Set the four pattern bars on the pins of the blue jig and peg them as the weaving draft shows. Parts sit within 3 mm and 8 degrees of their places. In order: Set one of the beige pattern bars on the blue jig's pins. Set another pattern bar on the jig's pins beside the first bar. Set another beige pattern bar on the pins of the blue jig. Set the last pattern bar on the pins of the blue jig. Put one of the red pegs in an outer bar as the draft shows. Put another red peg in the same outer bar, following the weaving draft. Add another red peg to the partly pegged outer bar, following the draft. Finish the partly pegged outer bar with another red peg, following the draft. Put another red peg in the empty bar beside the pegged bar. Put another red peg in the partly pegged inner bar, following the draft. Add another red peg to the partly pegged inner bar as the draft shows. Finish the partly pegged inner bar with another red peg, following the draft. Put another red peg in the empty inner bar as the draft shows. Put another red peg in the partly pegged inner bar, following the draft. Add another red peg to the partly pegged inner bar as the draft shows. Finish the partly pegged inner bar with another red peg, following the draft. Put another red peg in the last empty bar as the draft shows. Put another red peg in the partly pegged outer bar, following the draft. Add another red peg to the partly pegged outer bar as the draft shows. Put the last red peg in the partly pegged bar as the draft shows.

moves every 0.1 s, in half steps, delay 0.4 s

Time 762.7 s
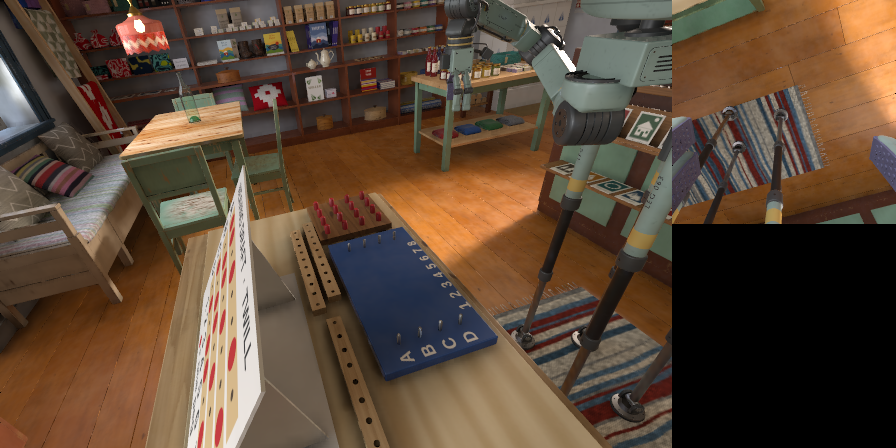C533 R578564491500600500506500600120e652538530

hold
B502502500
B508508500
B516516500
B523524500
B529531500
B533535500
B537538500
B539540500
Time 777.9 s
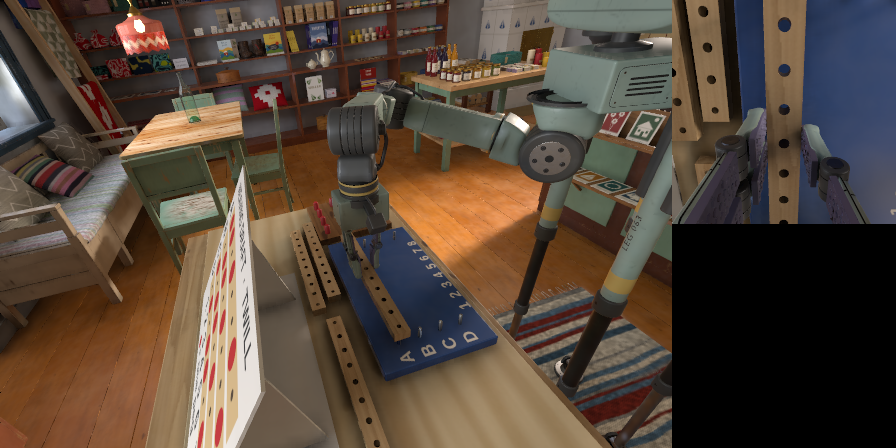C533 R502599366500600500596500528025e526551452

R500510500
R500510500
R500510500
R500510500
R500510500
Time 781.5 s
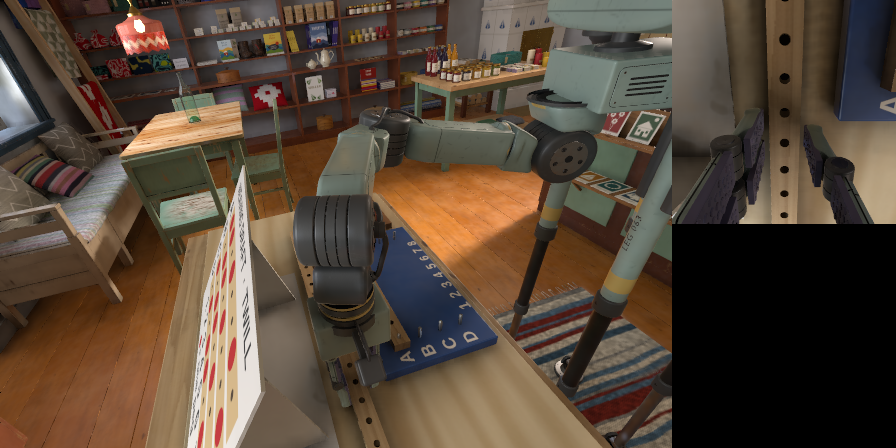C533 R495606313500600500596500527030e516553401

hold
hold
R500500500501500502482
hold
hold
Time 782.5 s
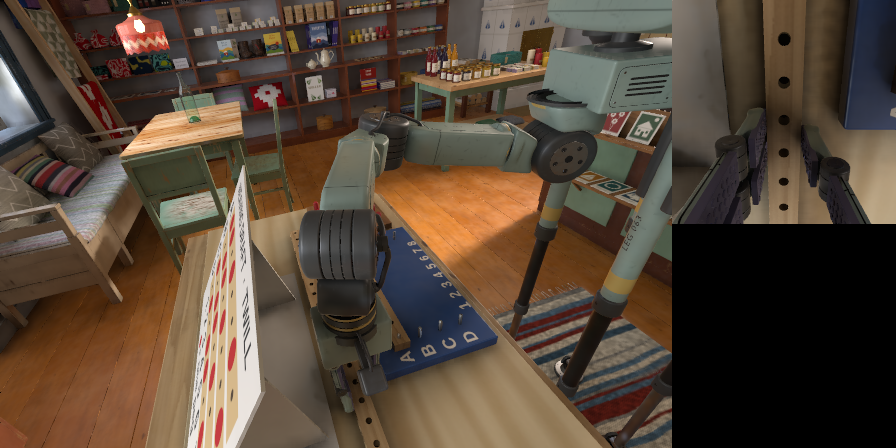C533 R496610313500600500596500527026e515554401

R500470500
R501452502
R502442506
R509444530
R519456560
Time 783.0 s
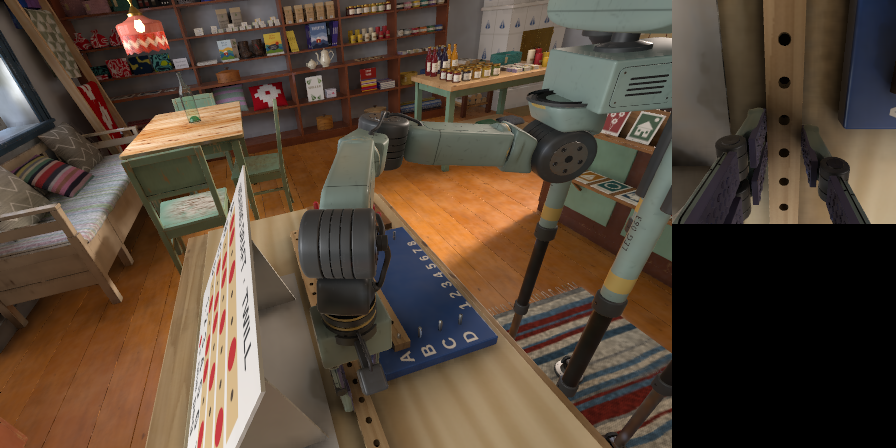C533 R496609313500600500596500527025e515554401

R527472583
R532488597e504500599
R534498603501498497500
R533500606
R533500606
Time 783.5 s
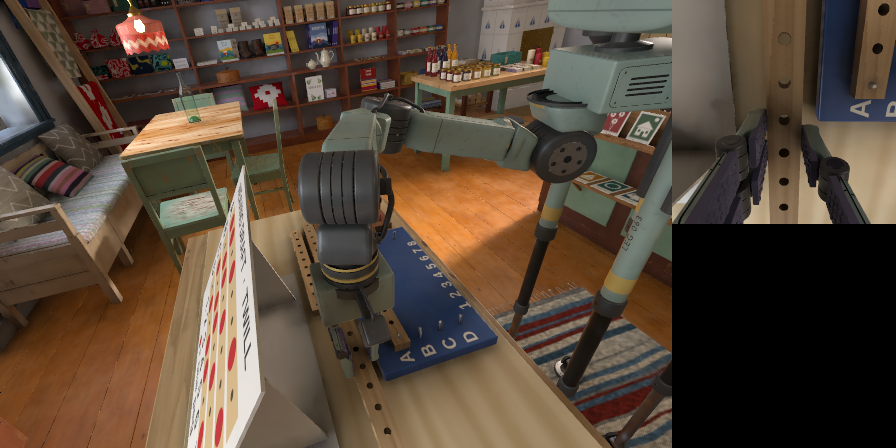C533 R498596319499600500596501527025e517547407

R532502601
R531506595
R528510585
R518516555
R509520528
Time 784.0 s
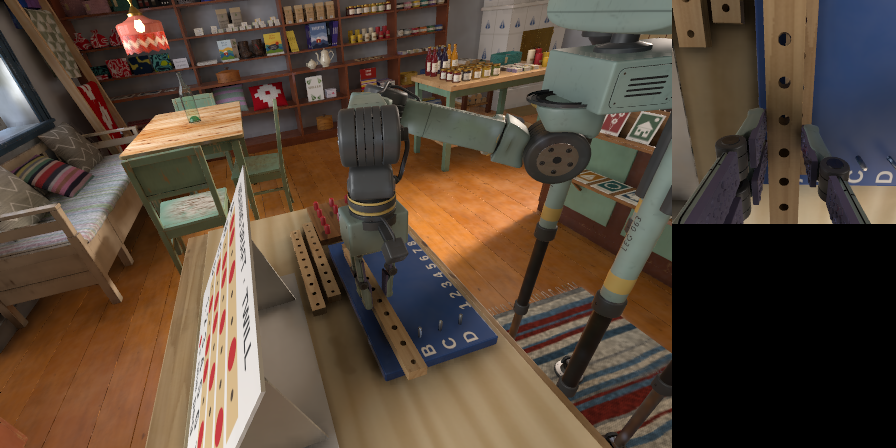C533 R506594346499600499596501528025e520547434

R503514508
hold
R500500500
hold
hold
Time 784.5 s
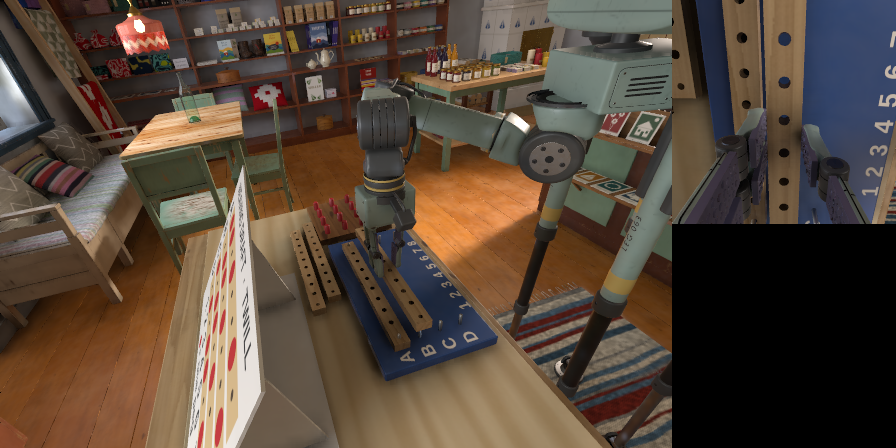C533 R512597363500600500596500528025e527550452

hold
R500502500
R500506500
R500510500
R499510498
R499510498
R500510500
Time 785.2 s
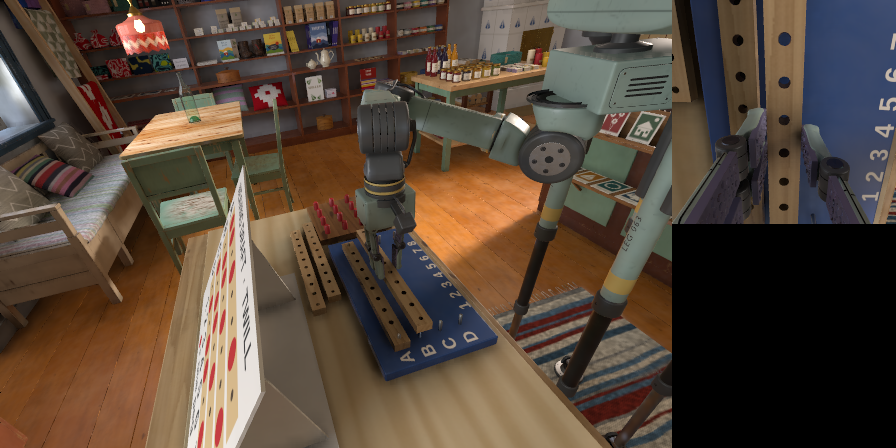C533 R512598364500600500596500528025e527550452

R500510500
R500510500
R500512500
R500512500
R500508500
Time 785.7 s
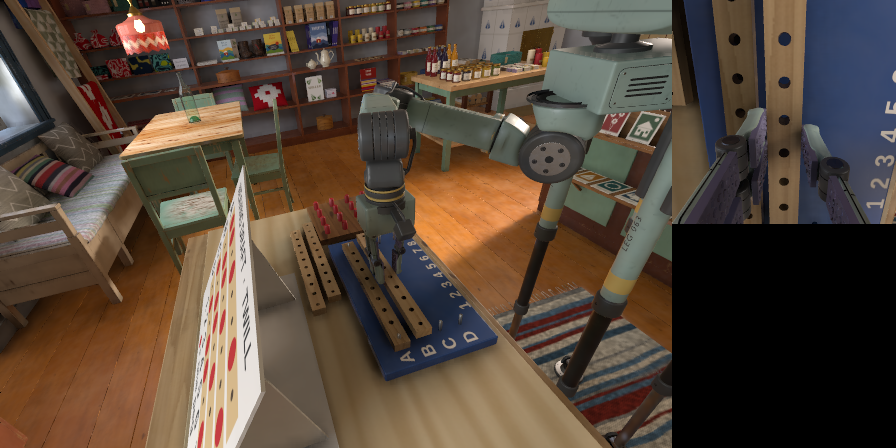C533 R512601364500600500596500528025e526551452

hold
hold
hold
R500500500500500500510
R500500500500500500505
